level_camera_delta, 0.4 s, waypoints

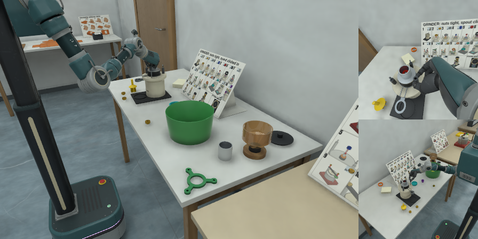R -177 374 1345, -23 76 60, 96 6 29, 3, tips 15 34 124, 15 61 125, 6 44 66, -10 42 59, -21 40 54. Base. Camera 1333, -2 48 88, 100 4 0

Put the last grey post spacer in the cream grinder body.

R499508500500500500497t500505499i501494498m500500500r500500500l500500500 B500500500
